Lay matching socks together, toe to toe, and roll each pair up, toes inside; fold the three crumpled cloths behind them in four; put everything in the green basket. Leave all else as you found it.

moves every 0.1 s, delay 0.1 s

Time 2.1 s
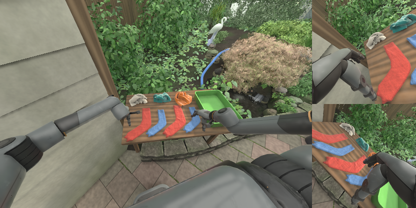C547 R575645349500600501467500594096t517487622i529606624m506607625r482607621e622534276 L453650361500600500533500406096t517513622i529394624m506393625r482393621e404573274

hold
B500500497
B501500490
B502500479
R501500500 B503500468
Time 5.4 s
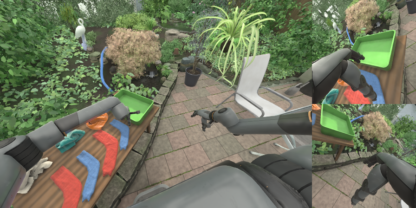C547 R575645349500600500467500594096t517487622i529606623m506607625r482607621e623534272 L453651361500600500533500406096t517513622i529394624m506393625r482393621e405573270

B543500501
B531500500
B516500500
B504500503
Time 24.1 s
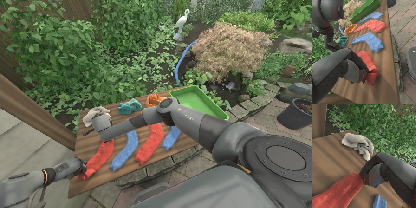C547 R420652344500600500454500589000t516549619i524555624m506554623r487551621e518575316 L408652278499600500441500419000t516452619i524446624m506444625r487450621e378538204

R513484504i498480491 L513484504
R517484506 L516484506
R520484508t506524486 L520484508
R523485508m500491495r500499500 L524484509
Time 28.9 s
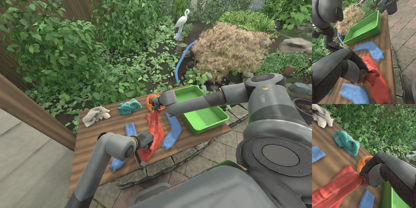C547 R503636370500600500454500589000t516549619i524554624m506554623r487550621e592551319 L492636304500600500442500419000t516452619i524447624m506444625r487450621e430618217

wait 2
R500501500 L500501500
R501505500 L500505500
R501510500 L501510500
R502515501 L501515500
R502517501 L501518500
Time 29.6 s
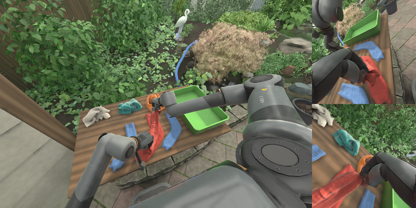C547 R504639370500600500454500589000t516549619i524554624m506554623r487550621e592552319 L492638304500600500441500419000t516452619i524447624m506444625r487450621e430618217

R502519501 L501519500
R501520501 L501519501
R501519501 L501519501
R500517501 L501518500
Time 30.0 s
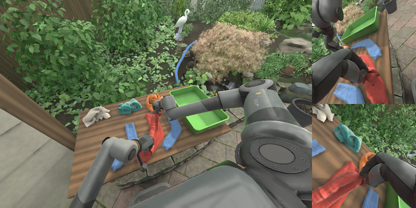C547 R504647371500600500454500589000t516549619i524554624m506554623r487550621e591557319 L492647305500600500441500419000t516452619i524447624m506444625r487450621e430618214

R499516501 L499516500
R498514501e494507502 L497514500e506501493
R496513501 L496514500e511501491
R494513501 L495514501e507501493
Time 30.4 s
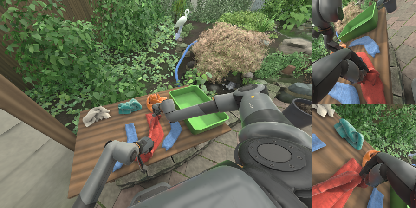C547 R504654371500600500454500589000t516549619i524554624m506554623r487550621e589562319 L492654305500600500441500419000t516452619i524447624m506444625r487450621e431619212

R494514502 L493513502
R492513502 L492513502
R491511502 L491513502
R492511502 L492512501
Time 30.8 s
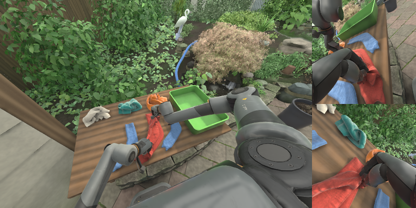C547 R501660372500600500454500589000t516549619i524554624m506554623r487550621e585566320 L489660305500600500441500419000t516452619i524447624m506444625r487450621e432619210

R493510501 L493510501
R493509501 L493509501
R494507501 L494508501
R495506501 L495506501
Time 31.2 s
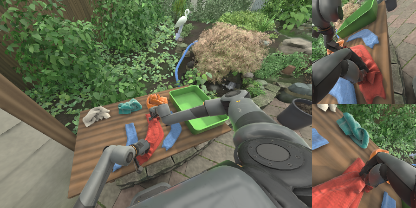C547 R498664373500600500454500589000t516549619i524554624m506554623r487550621e581570320 L486664306500600500441500419000t516452619i524447624m506444625r487450621e431618209

L497504501
hold
R500500500
hold
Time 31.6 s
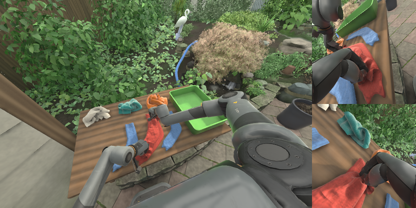C547 R497666373500600500454500589000t516549619i524554624m506554623r487550621e580571321 L485666306500600500441500419000t516451619i524447624m506444625r487450621e430618209

hold
R500494500 L500493499
R501487499 L501486499
R502481499 L502481499
R502478499 L503477499
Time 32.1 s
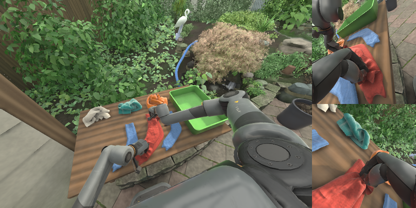C547 R497663373500600500454500589000t516549619i524554624m506554623r487550621e581570321 L485663306500600500441500419000t516451619i524447624m506444625r487450621e431618209

R502476499e507481502 L503476499e499500504
R502476499e507480502 L503476499499500500500e498500505
R503479499 L504479498e500500505
R504483499 L505483498
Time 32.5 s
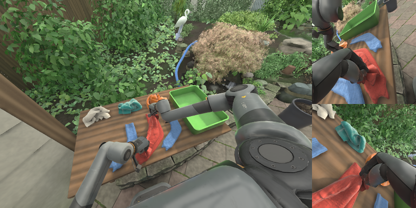C547 R498653372500600500454500589000t516549619i524554624m506554623r487550621e584563321 L486653306500600500442500419000t516451619i524447624m506444625r487450621e430618210

R507487498 L508487498
R511490498 L512490498
R517492499 L516492498
R521493499 L519493498
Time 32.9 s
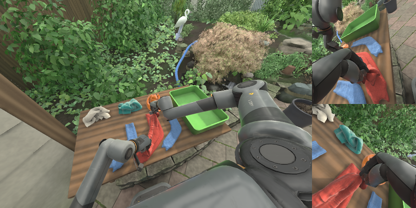C547 R501647372500600500454500589000t516549619i524554624m506554623r487550621e588558320 L490647305500600500441500419000t516451619i524447624m506444625r487450621e432619212

R522494499 L520493497
R521495499 L519494497
R516496499 L515496498
R511498500 L509498499
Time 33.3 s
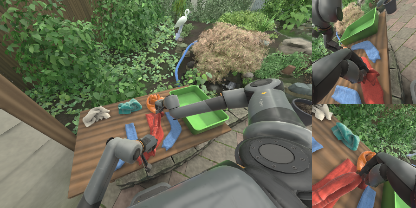C547 R510644371500600500454500589000t516549619i524554624m506554623r487550621e595554316 L498644304500600500442500419000t516451619i524447624m506444625r487450621e437620214

R505503500 L504503500e499500502
R501508500 L501508500
R499514500 L500513500
R500517500 L500517500
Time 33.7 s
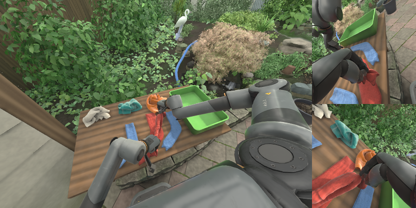C547 R513646371500600500454500589000t516549619i524554624m506554623r487550621e596554315 L500646304500600500442500419000t516451619i524447624m506444625r487450621e437620214

R501518500 L500519500
R500517500e495509502 L499518499
R498515500 L498515499
R495513500 L496513500
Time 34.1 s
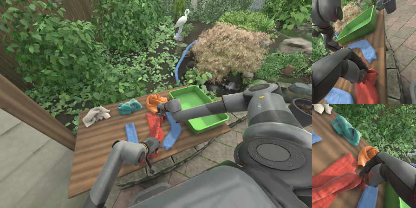C547 R513653371500600500454500589000t516549619i524554624m506554623r487550621e594559316 L500653304500600500442500419000t516451619i524447624m506444625r487450621e437620213

R493511501 L493511501
R490510501 L490511501
R489510502 L488510501
R488510501 L488509501
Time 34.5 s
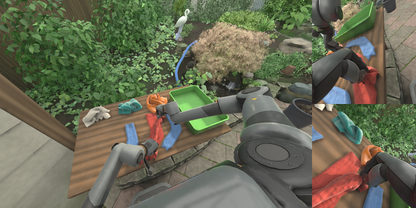C547 R510658372500600500454500589000t516549619i524554624m506554623r487550621e591563317 L498658304500600500441499419000t516451619i524447624m506444625r487450621e435619211

R488509502 L488509501
R488507502 L489507501e491498499
R489506501 L489506501e491498499
R490505501 L489506501e493498499
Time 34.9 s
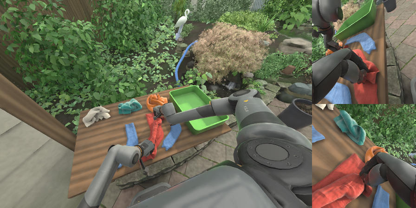C547 R505662373500600500454500589000t516549619i524554624m506554623r487550621e587567319 L493662304500600500441500419000t516451619i524447624m506444625r487450621e432619210

R490505501 L490505501e494498498
R490504502 L490505500e494498498
R490504501 L490505500
R491504501 L491504501
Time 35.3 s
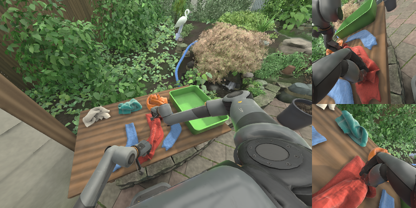C547 R500665373500600500454500589000t516549619i524554624m506554623r487550621e583570320 L488665305500600500441500419000t516451619i524447624m506444625r487450621e429618210

R492503501 L492503501
R494502501m500491496 L493502500
R497501501 Lt506475486
hold
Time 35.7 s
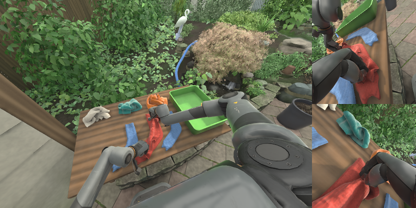C547 R497666374500600500454500589000t516549619i524554624m506554623r487550621e580572320 L484666305500600500441500419000t516451619i524447624m506444625r487450621e428617209

hold
Li498520490r500501500
L500501500
R500496500 L500497500m500513493
R500489499 L501489501
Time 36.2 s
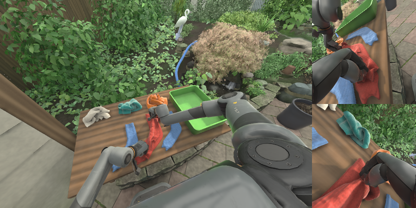C547 R497666374500600500454500589000t516549619i524554624m506553623r487550621e580572320 L484666305500600500441500419000t516451620i524446624m506444625r487451621e427617209

R500482498 L501482502
R501477498e507482503 L501476502
R501474498 L502474502
R502473497 L502473503
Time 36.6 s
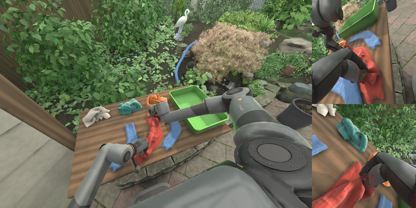C547 R497658373500600500454500589000t516549619i524554624m506553623r487550621e582567321 L485658306500600500441500419000t516451620i524446624m506444625r487451621e428617210

R501475497 L502474503e498500509
R501477497 L503477502e498500509
R503481496 L505481501
R507484496 L508484500
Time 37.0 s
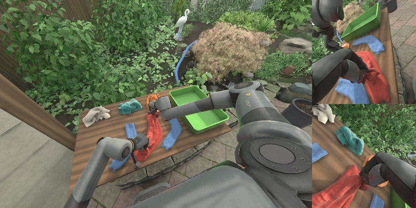C547 R498647372500600500454500589000t516549619i524554624m506553623r487550621e585560321 L486647307500600500442500419000t516451620i524446624m506444625r487451621e427618213

R511487496 L513486499
R516488497 L517488498
R519489497 L519489497
R520490497 L520490496
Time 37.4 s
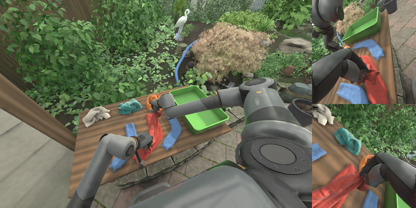C547 R503641370500600500454500589000t516549619i524554624m506553623r487550621e591555319 L492641306500600500442500419000t516451620i524446624m506444625r487451621e430619216

R519491498 L518491496
R516493498 L515492497
R510495499 L510495498
R504498500 L504498499
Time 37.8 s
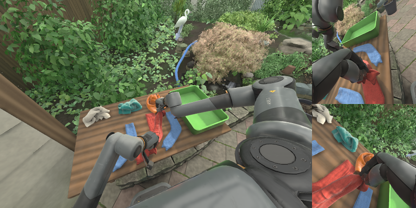C547 R511638369500600500454500589000t516549619i524554624m506553623r487550621e597551315 L499638305500600500442500419000t516451620i524446624m506444625r487451621e434620219

hold
hold
hold
hold
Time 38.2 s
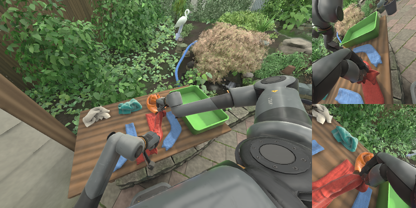C547 R511638369500600500454500589000t516549619i524554624m506553623r487550621e598550314 L500638304500600500442500419000t516451620i524446624m506444625r487451621e435620219

hold
hold
R499504500 L499505500
R499509500e496502503 L499510500
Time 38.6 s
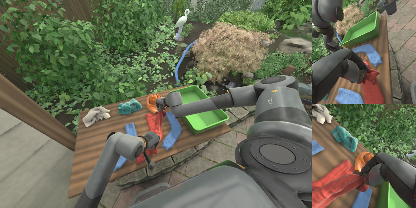C547 R511638369500600500454500589000t516549619i524554624m506553623r487550621e598550315 L500638304500600500442500419000t516451620i524446624m506444625r487451621e435620219

R499513500 L499513500
R499515500 L499515500
R499516500 L499516500
R498514500 L498515500
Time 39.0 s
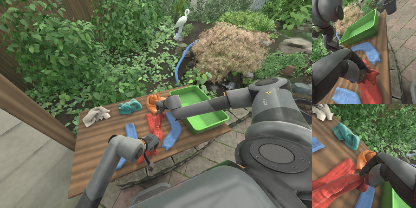C547 R511644369500600500454500589000t516549619i524554624m506553623r487550621e596553316 L499644304500600500442499419000t516451620i524446624m506444625r487451621e435620217

R496512500 L495513500
R493511501 L493511501e493499497
R490510502 L489509502e491499498
R487509502 L486509503e491498497
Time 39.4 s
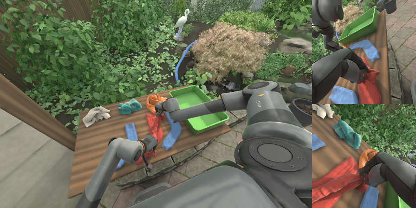C547 R508649370500600500454500589000t516549619i524554624m506553623r487550621e594557317 L497649305500600500441500419000t516451620i524446624m506444625r487451621e433619215

R486509503 L486509503e492498496
R485508502 L486509502e492498496
R486508502 L486508502
R486508502 L486508502
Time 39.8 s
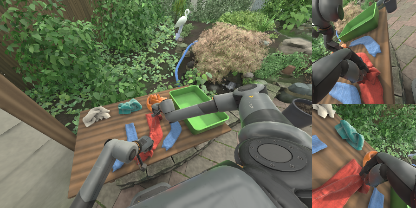C547 R502653371500600500454500589000t516549619i524554624m506553623r487550621e589561319 L491653306500600500442500419000t516451620i524446624m506444625r487451621e429618214

R486508502 L486508502
R487508502 L487508502
R490508502 L489508502
R493508501 L493508501
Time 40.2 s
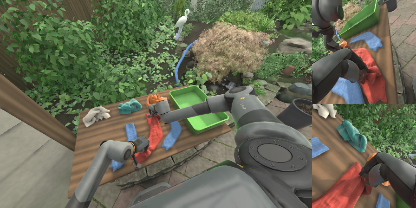C547 R496657372500600500454500589000t516549619i524554624m506553623r487550621e583565321 L485657307500600500441499419000t516451620i524446624m506444625r487451621e427617213

R497508500 L497508500
R499509499 L499510500
R501510500 L501510500
R501510500 L501510500
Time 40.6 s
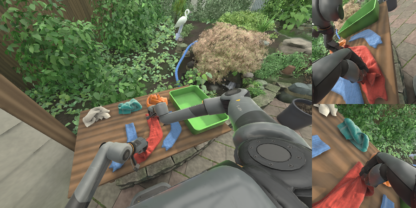C547 R495661372500600500454500589000t516549619i524554624m506553623r487550621e581568321 L483661307500600500441500419000t516451620i524446624m506444625r487451621e426617212

R501510500e497504500 L501510500
R500509500 L501510500
R500508500 L501508499
R501507500 L500506499
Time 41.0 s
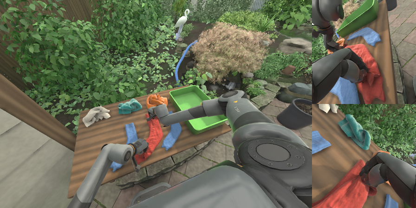C547 R496665372500600500454500589000t516549619i524554624m506553623r487550621e580571321 L484665307500600500441499419000t516451620i524446624m506444625r487451621e427617212

L500503500
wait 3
Rt505522488i499482491m500492496r500501500 Lt505478488i499518491m500512494r500499500
R500500501t503509496i499491496m500497498r500504500 L500500499t503491496i499510496m500507497r500496500
R499500502t501491503i500502500m500504501r499508500 L499500498t501509503i500498500m500499499r499492500
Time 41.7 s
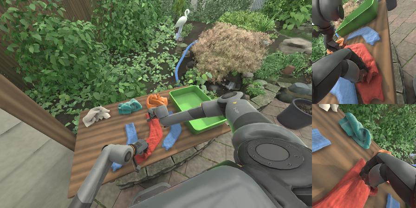C547 R496666372500600500454500589000t516549620i524554624m506553623r487550621e579572321 L484666307500600500441500419000t516451620i524446624m506444625r487451621e427617211

R499500502t501487504i500504500m500505501 L498501498t501512503i500496500r499492500
R499500502t501482503i501507500m500510501r499509500 L498500498t502518503i501492500m500492500r499490500
R499500503t500491502i500503500m500504500r500503500 L498500498t501509502i500497500m500497500r500497500
R498500503t500491501i501507501m500507501r499507500 L498500497t500512501i501493500m500494500r499493500
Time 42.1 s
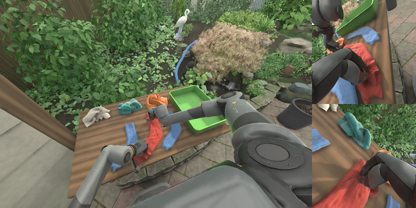C547 R495666373500600500454500589007t517535623i525559624m506560624r486559621e579572321 L483666306500600500441500419007t517464623i525441624m506441624r486441621e426617211

R498500503i500503501m500503501r500503500 L498500497i500497500m500497500r500497500
R499500503t500491500i501506500m500506500r499507500 L498500497t500508500i501493500m500494500r499493500
R499500503t500495500i500502500m500501500r500502500 L498501497t500501500i500497500m500497500r500497500e496498498
R499501503t500491500i501506500m500506500r499506500 L498501497t500503500i501494500m500494500r499494500e496498498
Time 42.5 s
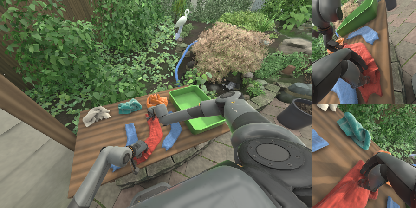C547 R495666374500600500454500589020t517528624i525564625m506565624r486565621e578572321 L482666305500600500441500419022t517474624i525436624m506435624r486435621e426617209

R499501503t500495500i500503500m500503500r500502500 L499500498t500501500i500497500m500497500r500497500e497499498
R499500503t500493500i501506500m500506500r499506500 L499500498t500505500i501494500m500495500r500495500
R499500502t500497500i500502500m500502500r500502500 L499500497t500503500i500497500m500498500r500498500
R499500502t500494500i501505500m500505500r499506500 L498500497t500505500i500495500m500495500r500495500
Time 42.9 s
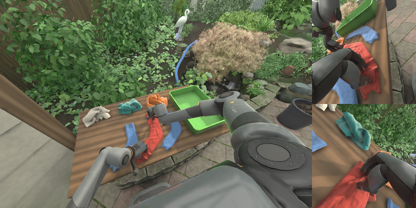C547 R494666376500600500454500589032t517521623i526569625m506569624r485570621e577572321 L482666304500600500441500419029t517476623i526431624m506430624r485430621e425616209

R500500502t500498500i500503500m500503500r500503500 L498500498t500502500i500498500m500497500r500498500
R500500502t500495500i501506500m500506500r499506500 Lt500505500i500495500m500495500r500495500
R500500502t500499500i500503500m500503500r500502500 L499500499t500503500i500498500m500498500r500498500
Rt500495500i500505500m500505500r500505500 Lt500506500i501494500m500495500r499494500
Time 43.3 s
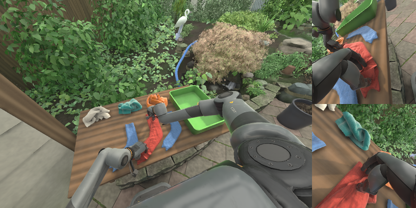C547 R494666376500600500454500589040t517517623i526574625m506574624r485575621e576572322 L481667303500600500441500419038t517480623i526426624m506426624r485426621e424616208

L499500499
R499500500t500497500
Lr500499500
R500500500t501500500
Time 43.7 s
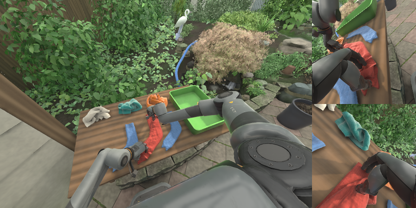C547 R494666377500600500454500589047t517514623i526578625m506578625r485578621e576572322 L481667303500600500441500419046t517485623i526422624m506422624r485421621e424616207

Rt500501500
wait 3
R500497500 L500496500
R500493500 L501493500
R500490500 L500490500
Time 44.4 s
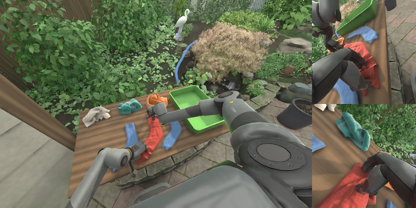C547 R494665377500600500454500589047t517515623i526578625m506578625r485579621e576572322 L481665303500600500441500419047t517485623i526421624m506422624r485421621e424616207

R500488500 L500488500
R500486500 L500486500
R501486501 L499485500
R504485502500501500500e506485502 L497484499
